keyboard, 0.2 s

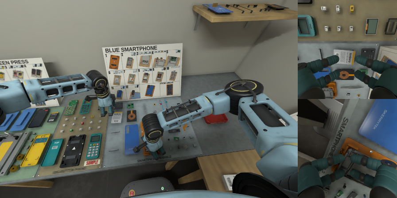R 20 586 167, 4 100 -6, -56 7 82, 10, tips 19 -13 109, 19 13 108, -19 13 109, -19 -13 109. L -215 526 356, 0 100 0, -11 0 99, 31, tips 19 23 109, 19 -24 109, -19 -24 109, -19 24 109. Base. Head -8 50. Camera 600, 0 77 64, 100 0 0

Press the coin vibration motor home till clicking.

R> a12 r9 s9 z2 L> x1
